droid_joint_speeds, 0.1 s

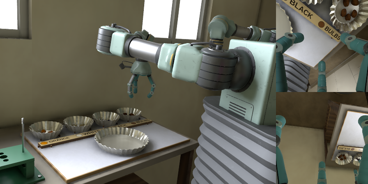R joints 103 23 -84 104 -117 120 132, 448 -64 259, 0 0 -100, 0 100 0, 142, tips 0 -82 147, 71 41 147, -71 41 147. L joints 98 40 -96 90 -119 108 15, 545 236 169, 1 0 -100, 100 -1 1, 79, tips 0 48 146, 41 -24 147, -41 -24 146. Torso joints 348. Base. Camera -560 646 468, 91 -33 -24, -32 -94 9

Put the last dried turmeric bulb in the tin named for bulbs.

[0.00, 0.00, 0.00, 0.00, 0.00, 0.00, 0.00, 0.00, 0.000, 0.000, 0.000, 0.000, 0.000, 0.000, 0.000, 0.000, 0.000, 0.00, 0.02, 0.01, 0.04, 0.00, 0.01, 0.02, 0.44, 0.000, 0.000, 0.000, 0.000, 0.000, 0.000, 0.000, 0.000, 0.000, 0.000, 0.000, 0.000, 0.00]
